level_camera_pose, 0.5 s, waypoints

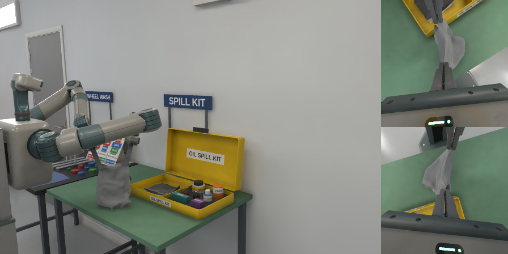R -372 484 1728, -24 97 -10, -39 0 92, 4. L -502 485 1673, 28 95 12, 39 0 -92, 3. Base. Camera 697, 0 16 99, 100 1 0
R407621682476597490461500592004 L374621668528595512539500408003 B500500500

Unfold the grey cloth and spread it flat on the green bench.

R399640699476597490461500592000 L366640686528595512539500408005
